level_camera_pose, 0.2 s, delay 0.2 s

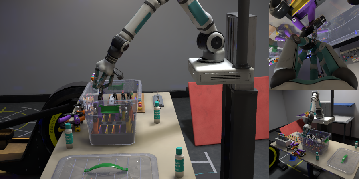R -212 492 1941, -53 84 8, -85 -53 -6, 11, tips 0 -27 146, 7 -7 148, 5 4 150, -6 4 150, -7 -7 148. Base. Camera 718, -1 26 97, 100 3 0
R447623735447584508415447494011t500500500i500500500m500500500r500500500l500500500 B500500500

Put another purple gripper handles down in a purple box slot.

R447624735447584508415447494000t500504499i495506496m493494496r508494495l506506496
